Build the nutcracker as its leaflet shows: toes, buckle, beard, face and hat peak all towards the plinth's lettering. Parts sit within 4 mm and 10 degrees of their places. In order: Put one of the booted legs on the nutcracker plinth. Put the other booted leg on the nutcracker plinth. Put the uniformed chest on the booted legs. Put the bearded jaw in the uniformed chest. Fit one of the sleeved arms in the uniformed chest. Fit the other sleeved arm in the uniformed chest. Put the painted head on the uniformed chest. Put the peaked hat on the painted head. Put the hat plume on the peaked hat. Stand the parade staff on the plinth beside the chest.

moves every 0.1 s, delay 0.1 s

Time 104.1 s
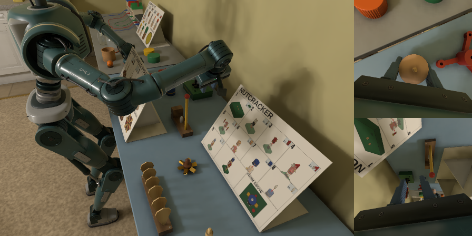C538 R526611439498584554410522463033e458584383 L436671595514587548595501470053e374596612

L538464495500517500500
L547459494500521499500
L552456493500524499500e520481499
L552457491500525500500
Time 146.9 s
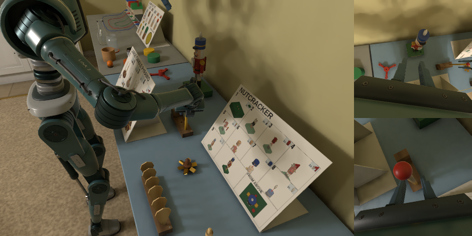C538 R507648451495579561600500508036e459581366 L489567552553584499498499400028e397538590

hold
hold
R500500500500500500464
hold
hold
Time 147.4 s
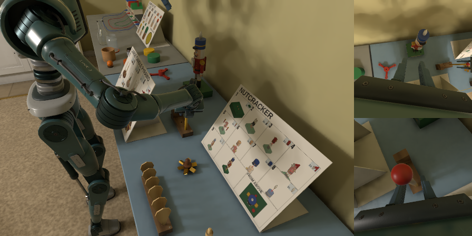C538 R507649452496579561600500507036e459582367 L489567552554584499498499400028e397538590

hold
hold
hold
hold
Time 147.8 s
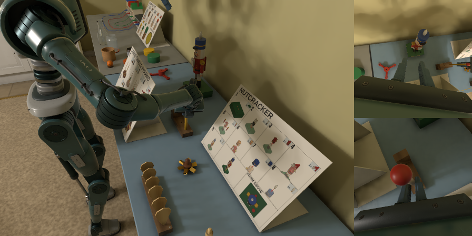C538 R507649453495579561600500507011e459582368 L489567552553584499498499400028e397538590

hold
R500495499
R500490499
R501482500
R501476502
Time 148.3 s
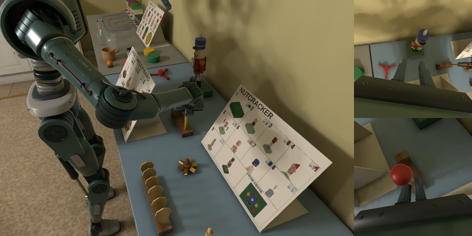C538 R507647452495579561600500507011e459581367 L489567552553584499498499400028e397538590

R501474508500502500500
R502476517500504500500
R505479534500508500500
R508482549500511500500
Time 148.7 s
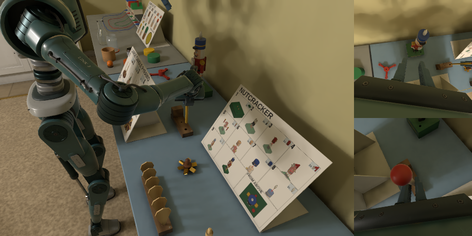C538 R508636457498579561600500503011e461578366 L489567552553584499498499400028e397538590

R509485559499513500500
R509489562499514500500
R509496564500515500500
R509504564500516500500
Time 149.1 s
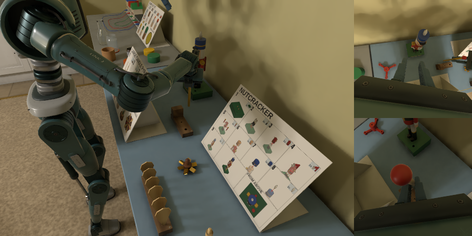C538 R512631482509580559599500484011e469579381 L489567552553584499498500400028e397538590

R510510562499516500500
R509512560499514499500
R507512549500512499500
R505509536500509500500
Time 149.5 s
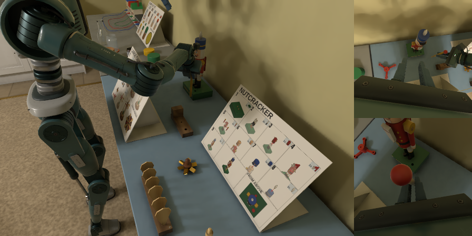C538 R515634508521581555593500464011e474583406 L489567552553585499498500400028e397538590

R503505518500505500500
hold
hold
hold
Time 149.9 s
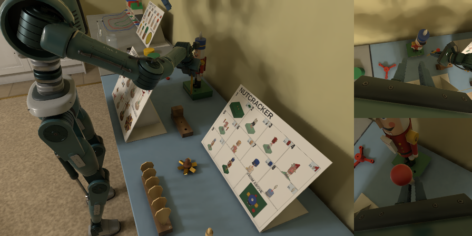C538 R516636515524581554591500458011e473584416 L489567552553584499498499400028e397538590

hold
hold
R504501508
R508502516501500500500
R511502525
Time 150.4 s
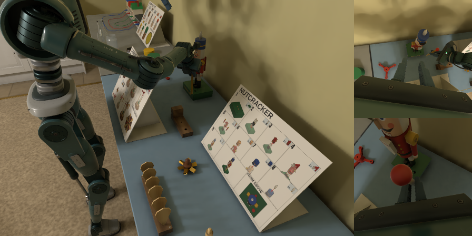C538 R518636517524581554591500458011e473584418 L489567552553584499498500400028e397538590

R512504528501500499500
R511505525501500499500
R508506518
R504504509
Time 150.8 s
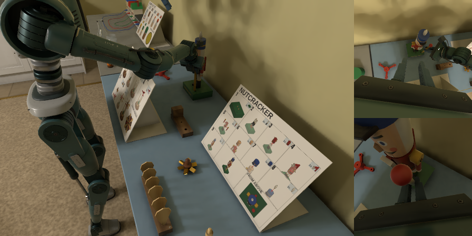C538 R522638527525580555591501459011e471583431 L489567553553584499498499400028e397538590

hold
R501500500
hold
hold
hold
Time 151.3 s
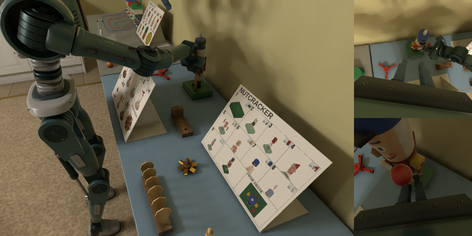C538 R523639529525580555591500458011e470582435 L489567552553584499498499400028e397538590

hold
R501501500
R501503500
R500505500
R499504500
R500502500
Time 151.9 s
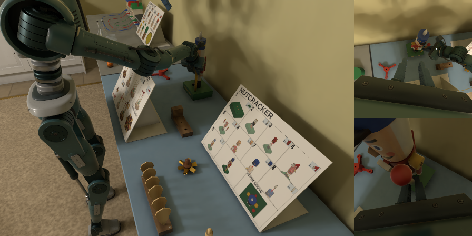C538 R523640529525580555591500458011e470583436 L489567552553584499498499400028e397538590

R500501500
R500502500
R500503500
R500505500
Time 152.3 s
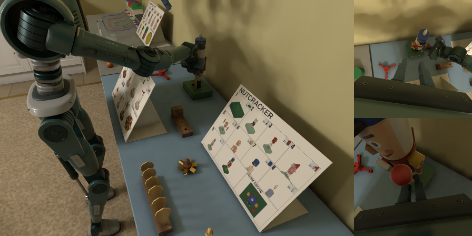C538 R523641529525580555591500458011e470583436 L489567552553584499498499400028e397538590

R500505501
R500506500
R500506500
R500506500
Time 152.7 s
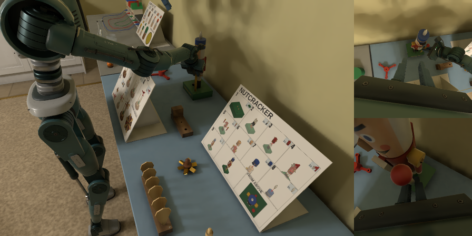C538 R523643529525580555591500458011e469583437 L489567552553584499498499400028e397538590

R500506500
R500506500
R500505500
R500500500
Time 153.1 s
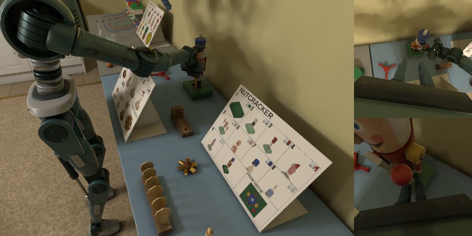C538 R523646529525580555591501458011e468584438 L489567552553584499498499400028e397538590

hold
hold
hold
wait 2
R500500500500500500509
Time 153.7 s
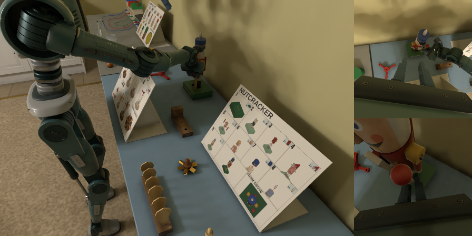C538 R523646529525580555591501458011e468584438 L489567552553584499498499400028e397538590

hold
R500499500500500500509
R500499500500500500510
R500500500500500500504
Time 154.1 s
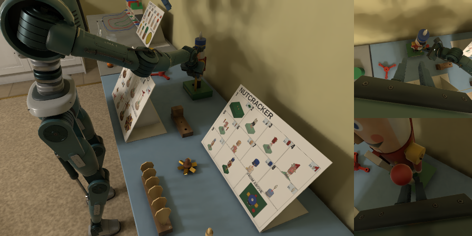C538 R523646529525580555591501458011e468584438 L489567552553584499498499400028e397538590

hold
hold
R500500500500500500515
hold
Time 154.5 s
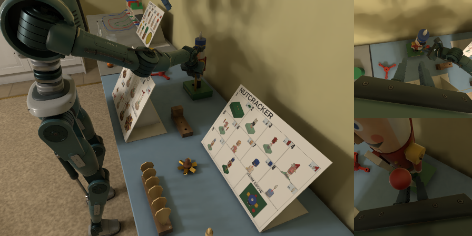C538 R523646529525580555591501458015e468584438 L489567552553584499498499400028e397538590

hold
hold
hold
hold
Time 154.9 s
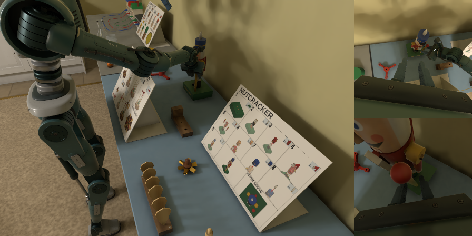C538 R523646529525580555591501458030e468584438 L489567552553584499498499400028e397538590

R499495497
R497489493
R495480487
R492473483
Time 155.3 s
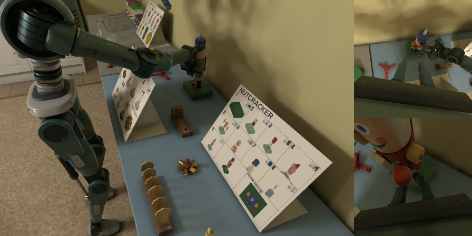C538 R523643527525580555591500458030e469584435 L489567552553584498498499400028e397538590

R492467481
R491462480
R491459479
R491460479
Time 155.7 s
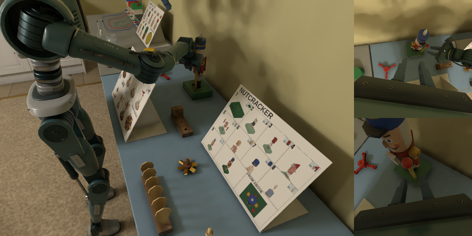C538 R519630520525579555591500458030e474581421 L489567552553584498498499400028e397538590

R492464481
R493471485
R496483492
R499494498
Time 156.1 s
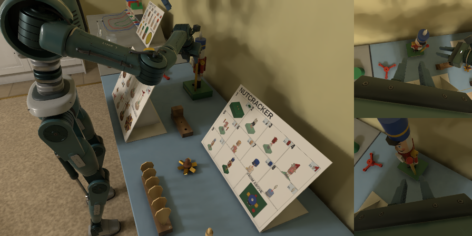C538 R516615512525580555591500458030e477576410 L489567552554584498498499400028e397538590

hold
R500500500
hold
hold
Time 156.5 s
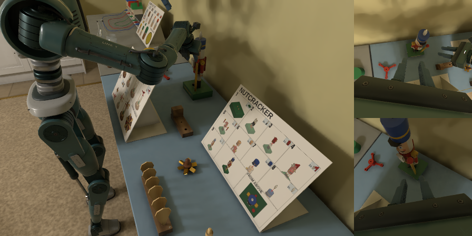C538 R515614511525580555591500458030e477575409 L489567552553584499498499400028e397538590

hold
hold
hold
hold
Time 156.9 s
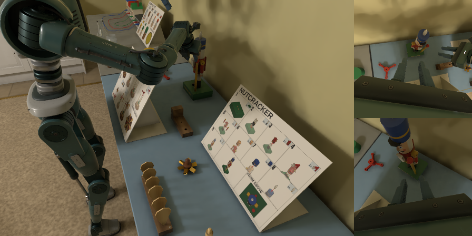C538 R515614511525580555591500458030e477575409 L489567552553584499498499400028e397538590

hold
hold
hold
hold
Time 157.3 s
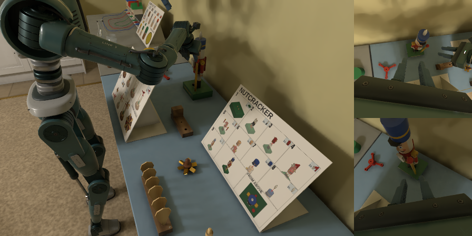C538 R515614511525580555591500458030e477575409 L489567552553584499498499400028e397538590

done
